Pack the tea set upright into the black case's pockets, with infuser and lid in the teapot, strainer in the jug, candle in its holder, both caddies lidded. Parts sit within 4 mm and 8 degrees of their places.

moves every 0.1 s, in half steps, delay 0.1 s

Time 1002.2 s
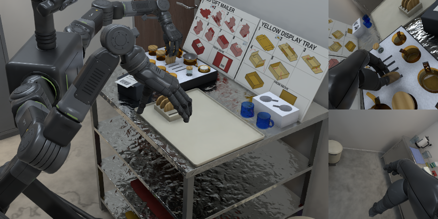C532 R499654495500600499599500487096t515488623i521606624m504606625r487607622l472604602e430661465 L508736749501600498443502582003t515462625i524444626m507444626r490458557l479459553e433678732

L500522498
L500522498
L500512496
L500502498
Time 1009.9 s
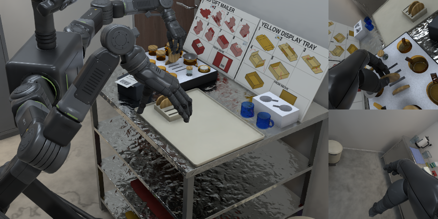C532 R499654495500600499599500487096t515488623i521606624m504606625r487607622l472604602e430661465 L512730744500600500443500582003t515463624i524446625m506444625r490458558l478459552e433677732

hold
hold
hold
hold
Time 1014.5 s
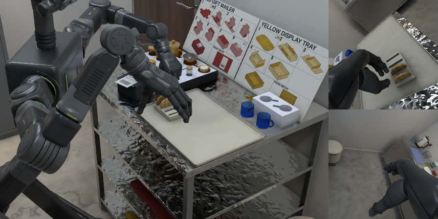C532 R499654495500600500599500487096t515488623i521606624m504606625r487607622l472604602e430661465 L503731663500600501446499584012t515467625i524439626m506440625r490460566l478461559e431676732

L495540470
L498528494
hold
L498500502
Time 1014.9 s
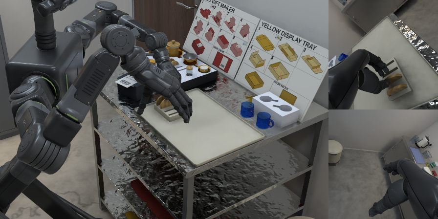C532 R499654495500600500599500487096t515488623i521606624m504606625r487607622l472604602e430661465 L503737657500600500446500584012t515467624i524439626m506440625r490460566l478461559e436679731

hold
L500502500t500497500i500504500m500502500
L500514502t500494500i500506500m500505500
L498526502i500506500
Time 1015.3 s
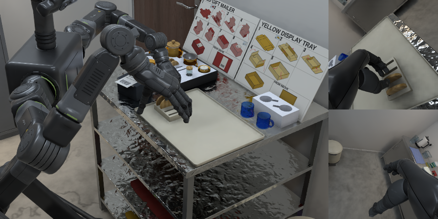C532 R499654495500600500599500487096t515488623i521606624m504606625r487607622l472604602e430661465 L503738657500600500446500584010t515466625i524441626m506441625r490460566l478461559e436679731

L498522500t500495500i500507500m500505500
Lt500498499i500502499m500501500
Lt501493498i499504498m500502499r500500499l501500499
Lt501491496r500500497l501500497
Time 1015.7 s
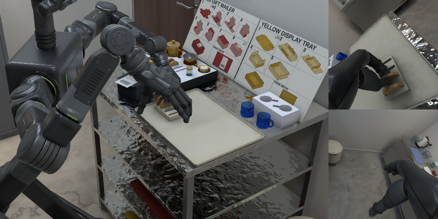C532 R499654495500600500599500487096t515488623i521606624m504606625r487607622l472604602e430661465 L502741657500600500446500584004t514464625i524445626m507444625r490460566l478461559e436680731

Lt502490497i499505498m500503498
L500496502r500500497
L500476502t501492498m499504498r500500497l500500498
L502452502
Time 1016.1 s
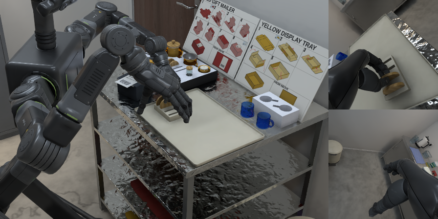C532 R499654495500600500599500487096t515488623i521606624m504606625r487607622l472604602e430661465 L502741657499600500446500584003t515462624i524445626m507444625r490460562l479461557e436680731

L502424506r500500497l500499498
L503406518
L508410546500498500500r500499498l501499498
L513434577
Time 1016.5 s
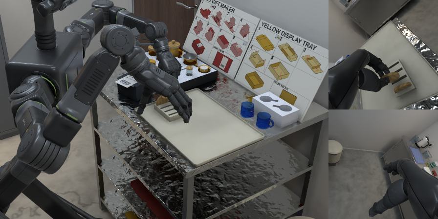C532 R499654495500600500599500487096t515488623i521606624m504606625r487607622l472604602e430661465 L503723662500600500446500584003t514462625i524445626m506444625r490460559l479460554e432676732

L518462597l500499498
L522484607500498500500r500499499
L521496611
L521500613
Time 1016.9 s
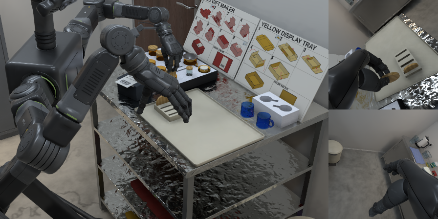C532 R499654495500600500599500487096t515488623i521606624m504606625r487607622l472604602e430661465 L507718684500600499445501583003t514462625i524445626m506444625r490459558l478459552e424673733

L521500611
L522500607502498500500
L521500609
L522502607
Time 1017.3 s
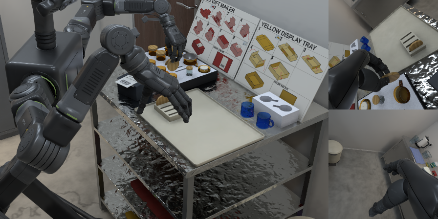C532 R499654495500600500599500487096t515488623i521606624m504606625r487607622l472604602e430661465 L511718707500600500444500583003t514462625i524445626m506444625r490458558l478459552e424673733

L520508605502498500500
L520516601
L518528595
L517540581500498500500
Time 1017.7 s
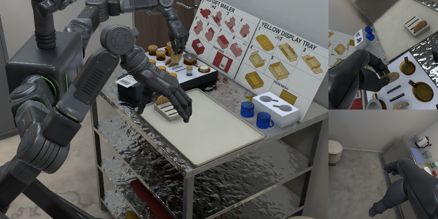C532 R499654495500600500599500487096t515488623i521606624m504606625r487607622l472604602e430661465 L515722729500600500443500582003t514462625i524445626m506444625r490458558l478459552e430675732

L512546555
L505544528
L502528510
L500508500502500500500
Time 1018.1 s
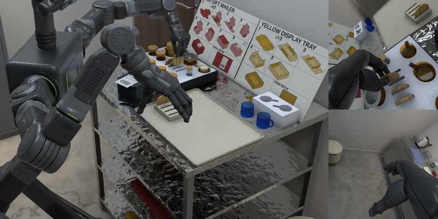C532 R499654495500600499599500487096t515488623i521606624m504606625r487607622l472604602e430661465 L516730738500600499442501582003t514462625i524445626m506444625r490458558l478459552e434678732

hold
hold
L498504498502498502500
L498512496504494502500
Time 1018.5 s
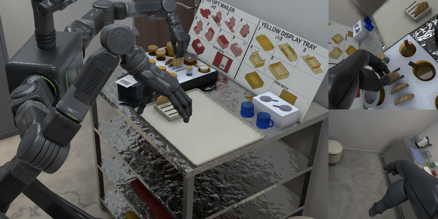C532 R499654495500600500599500487096t515488623i521606624m504606625r487607622l472604602e430661465 L516731738500600500442500582003t514462625i524445626m506444625r490458558l478459552e434678731

L498518496502496502500
L498522498
L500524498t502491497i498506498r499499499
L500526500
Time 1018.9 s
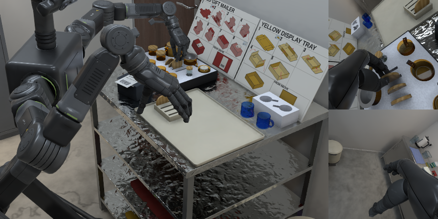C532 R499654495500600500599500487096t515488623i521606624m504606625r487607622l472604602e430661465 L516735737499600501441498581003t514462625i524445626m506444625r490458558l478459552e434678732

L500524498
L500522498
hold
L500502498
